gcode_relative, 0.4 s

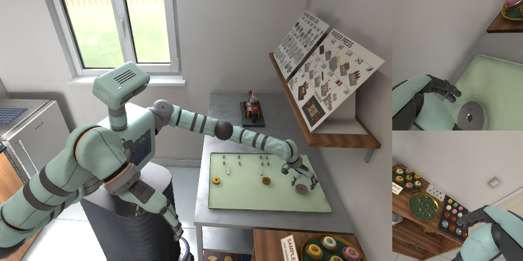R 456 -327 437, 0 0 -100, 100 0 0, 81, tips 13 -10 103, 18 89 104, 3 90 105. L 734 309 43, 0 0 -100, -98 -20 0, 66, tips 13 1 105, 20 -78 106, 5 -78 106. Base. Camera 678 -555 874, -39 72 -57, 89 45 -4

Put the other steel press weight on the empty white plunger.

T2 G91 G1 X0.0 Y2.1 Z-0.9 A0.0 B0.0 C0.0 S66.5
